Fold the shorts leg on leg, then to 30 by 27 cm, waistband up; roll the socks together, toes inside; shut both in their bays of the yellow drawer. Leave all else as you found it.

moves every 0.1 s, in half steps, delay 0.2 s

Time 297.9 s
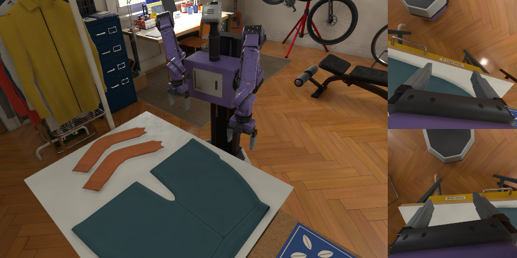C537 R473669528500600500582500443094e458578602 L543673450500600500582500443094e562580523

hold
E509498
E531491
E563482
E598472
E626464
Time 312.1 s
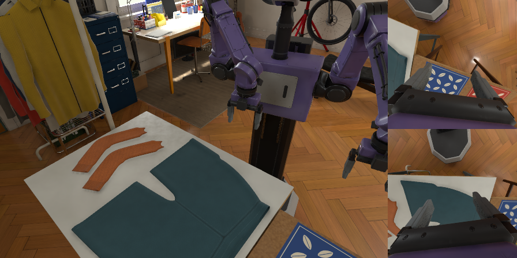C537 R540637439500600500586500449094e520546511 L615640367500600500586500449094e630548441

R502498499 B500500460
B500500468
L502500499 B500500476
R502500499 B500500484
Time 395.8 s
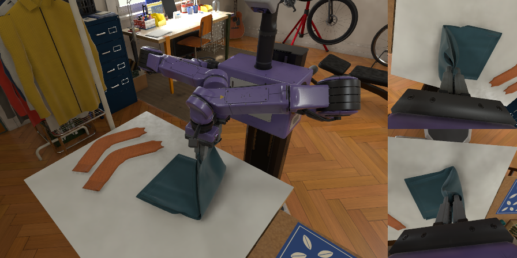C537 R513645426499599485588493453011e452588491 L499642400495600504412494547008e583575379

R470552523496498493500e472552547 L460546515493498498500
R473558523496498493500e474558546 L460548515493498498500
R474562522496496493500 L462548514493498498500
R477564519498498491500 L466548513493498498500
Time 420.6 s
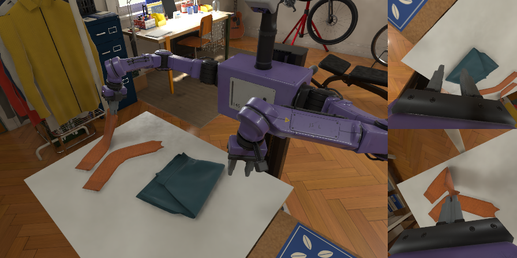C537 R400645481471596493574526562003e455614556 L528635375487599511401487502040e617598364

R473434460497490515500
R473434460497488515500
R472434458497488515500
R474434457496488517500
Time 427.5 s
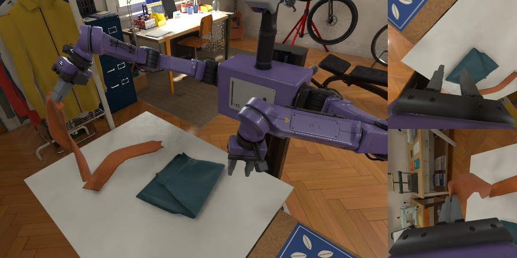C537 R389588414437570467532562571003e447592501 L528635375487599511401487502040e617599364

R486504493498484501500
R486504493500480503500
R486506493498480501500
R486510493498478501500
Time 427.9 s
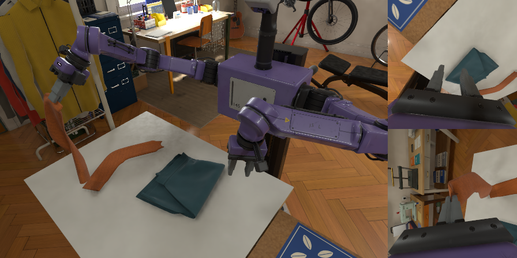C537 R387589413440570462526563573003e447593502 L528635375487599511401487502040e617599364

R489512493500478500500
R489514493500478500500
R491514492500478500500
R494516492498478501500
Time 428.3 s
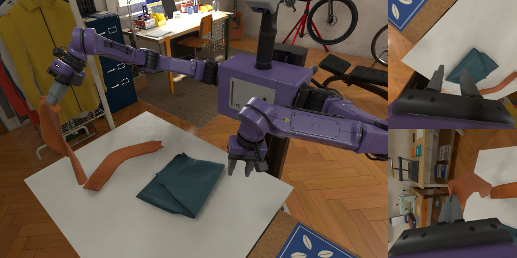C537 R385590412444570456519563575003e446594502 L528635375487599511401487502040e617599364

R495518494498478501500
R495518494500480503500
R496518495500480500500
R498522494500480500500
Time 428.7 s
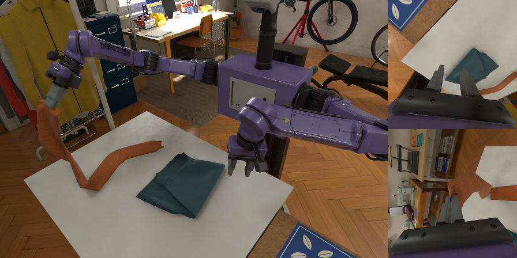C537 R384593411450569448508563577003e445596504 L528635375487599511401487502040e617599364

R499528496
R500534497e492524509
R501538502502498499500
R504538505504504499500
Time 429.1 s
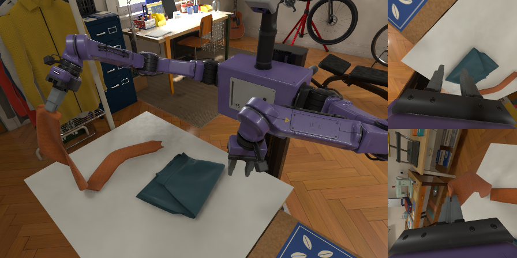C537 R383597410455569444501563578003e445599505 L528635375487599511401487502040e617599364

R509536511504508499500
R517534514506510498500
R523532520506510498500
R525530523506510498500
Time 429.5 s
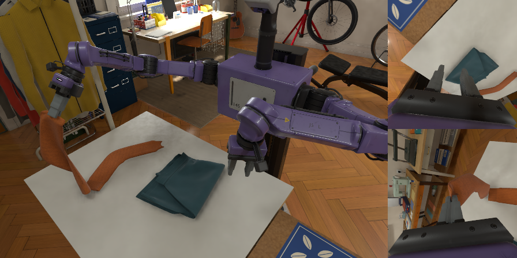C537 R384603411454571446503562579003e444601508 L528635375487599511401487502040e617598364

R526532528506512498500
R528530526506512498500
R525532526506512498500
R525530523506510498500
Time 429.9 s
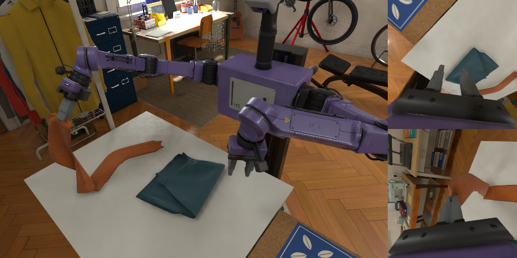C537 R388608414452572451509560580003e443603513 L528635375487599511401487502040e617599364

R522532523506512498500
R522532523506512498500
R522532523506512498500e498510513
R522532523507512496500
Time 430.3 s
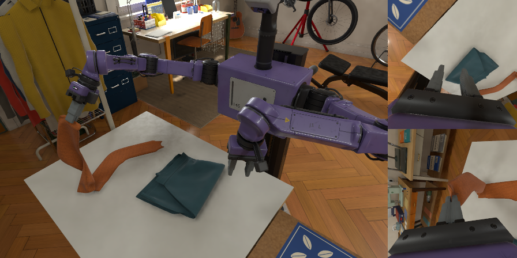C537 R391613418449574456514557581003e443603517 L528635375487599511401487502040e617599364

R522532523507512496500
R521530522505512496500
R523530520505512496500
R520528520505510496500
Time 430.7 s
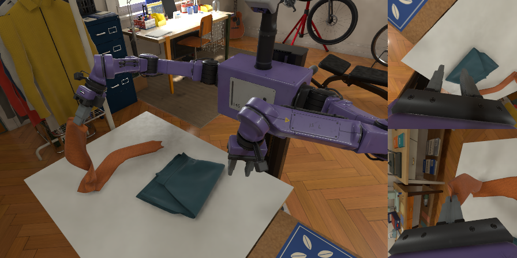C537 R395618422448576462520554581003e443605519 L528635375487599511401487502040e617598364

R517524517506510498500
R513518515
hold
R504506505502502499500
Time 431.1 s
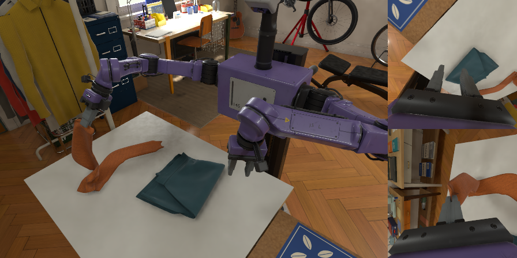C537 R398621424447578466525553581003e443605521 L528635375487599511401487502040e617598364

hold
hold
hold
hold
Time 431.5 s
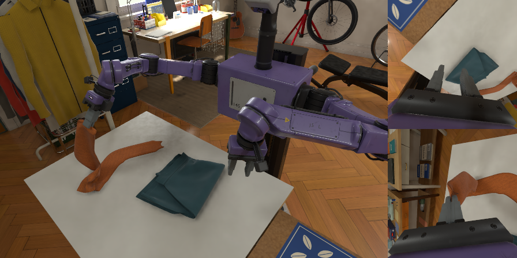C537 R399623425447579468527551581003e443605521 L528635375487599511401487502040e617598364

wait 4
R499492498
R496486495497500500500
R495474491496500501500
R492466488494500502500
R490460485494498502500
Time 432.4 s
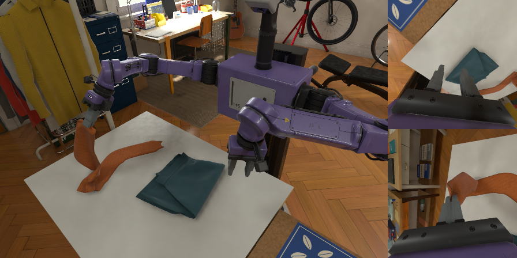C537 R398622425447578468527552581003e443605521 L528635375487599511401487502040e617598364

R487458482493498504500
R483458480491498502500
R482456479491498502500e500494479
R482458479491498502500
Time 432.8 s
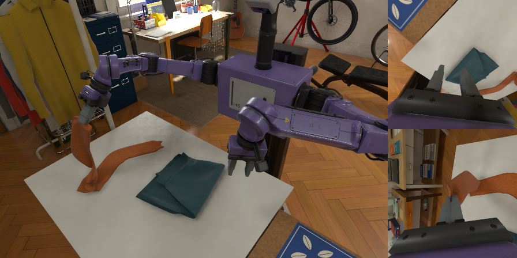C537 R397616423446577465526555580003e443603518 L528635375487599511401487502040e617598364

R480460480491498502500
R481462477493498504500
R479462478493498504500
R479464476493498504500
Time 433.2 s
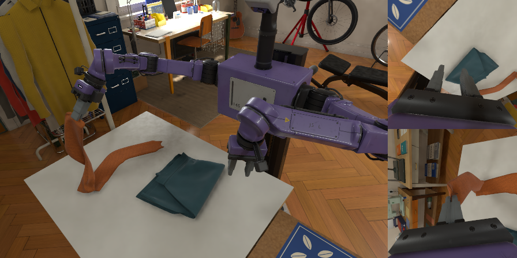C537 R394610419446575461525559577003e443602515 L528635375487599511401487502040e617598364

R478466477490498503500
R476470475490498503500
R475472474490496503500
R475472474488496505500
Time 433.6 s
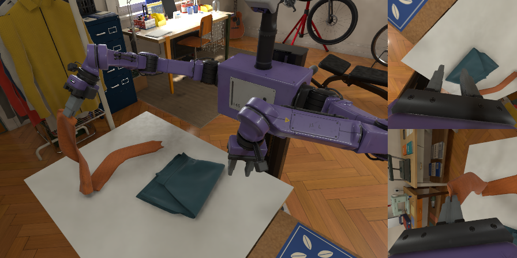C537 R390604415445572457523562575003e444600511 L528635375487599511401487502040e617598364

R474472472490496506500
R471474472488496508500e501502473
R470474471488496508500
R468478469488496505500
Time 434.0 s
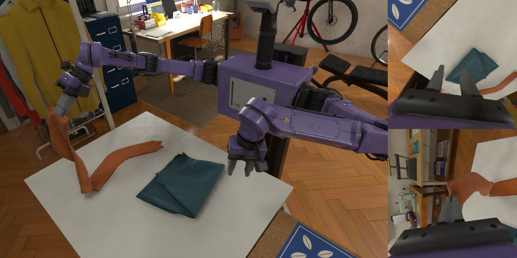C537 R386600411445568452520567572003e444599507 L528635375487599511401487502040e617598364

R467478468488496505500
R468480469488496505500
R470482471490498506500
R474484475490498506500
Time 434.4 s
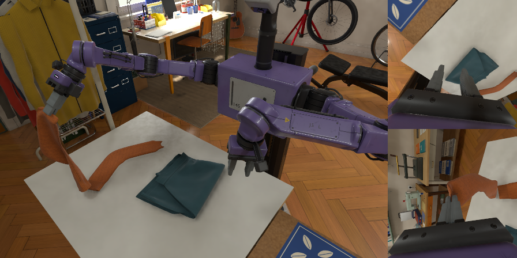C537 R381596406444564447516571568003e445599502 L528635375487599511401487502040e617598364

R479488481
R485492489
hold
R497498497498500501500
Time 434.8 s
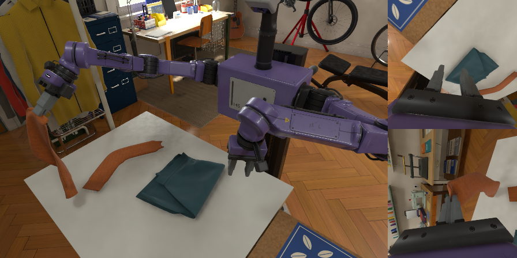C537 R377594403443560443514575565003e446598499 L528635375487599511401487502040e617598364

hold
R500500500
hold
hold
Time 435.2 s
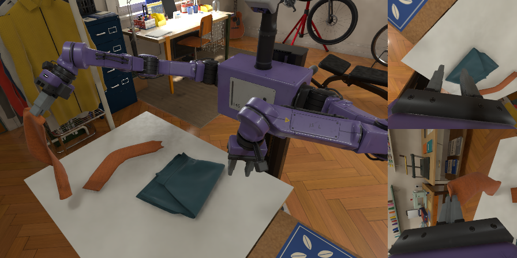C537 R376594402443559443513575565003e446598498 L528635375487599511401487502040e617598364

hold
hold
hold
hold
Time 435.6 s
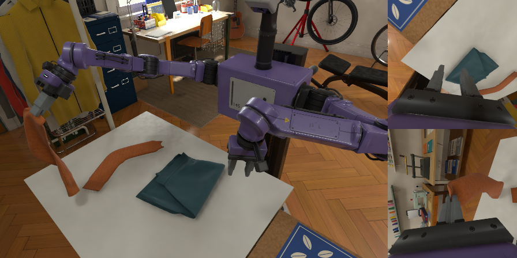C537 R376594402443559443513575565003e446598498 L528635375487599511401487502040e617598364

hold
hold
hold
hold
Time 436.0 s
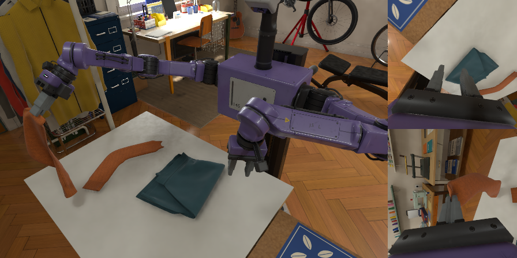C537 R376594402443559443513575565003e446598498 L528635375487599511401487502040e617598364

hold
hold
hold
hold
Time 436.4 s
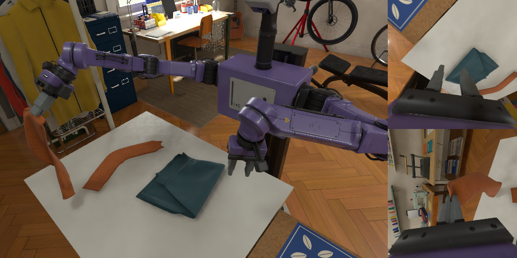C537 R376594402443559443513575565003e446598498 L528635375487599511401487502040e617598364

hold
hold
hold
hold
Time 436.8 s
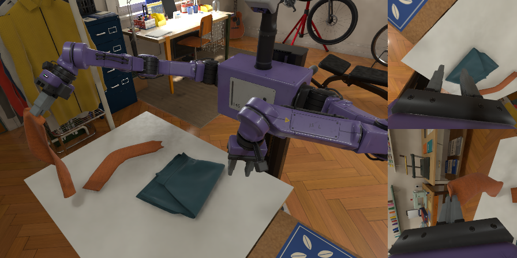C537 R376594402443559443513575565003e446598498 L528635375487599511401487502040e617598364

hold
hold
hold
hold
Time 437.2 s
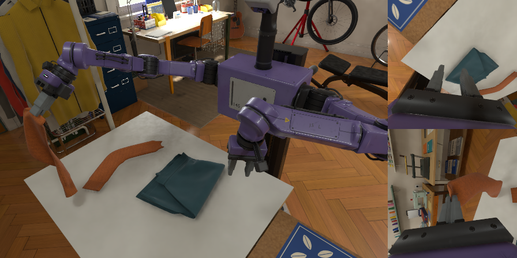C537 R376594402443559443513575565003e446598498 L528635375487599511401487502040e617598364

hold
hold
hold
hold
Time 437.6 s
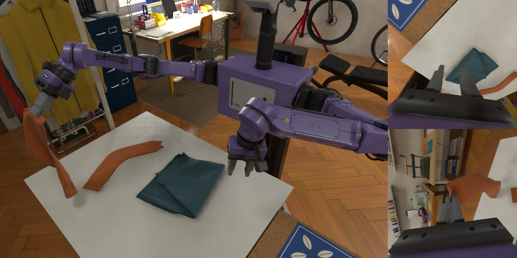C537 R376594402443559443513575565003e446598498 L528635375487599511401487502040e617598364

hold
hold
hold
hold
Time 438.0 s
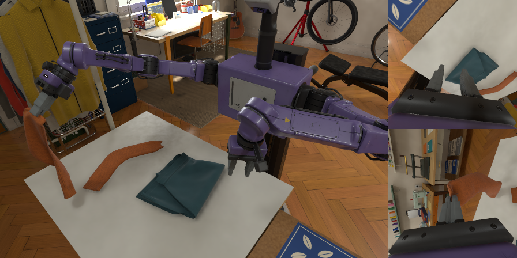C537 R376594402443559443513575565003e446598498 L528635375487599511401487502040e617598364

hold
hold
hold
R498500501498498501500
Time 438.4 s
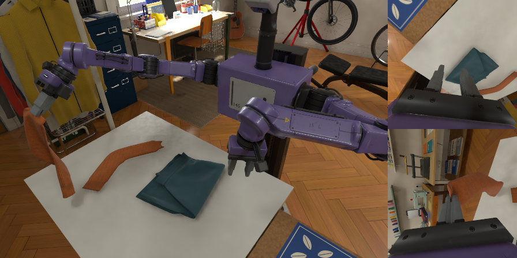C537 R376594402443559443513575565003e446598498 L528635375487599511401487502040e617598364

R495502504498494501500
R492506506498490501500
R491508508500488500500
R491510508500484500500
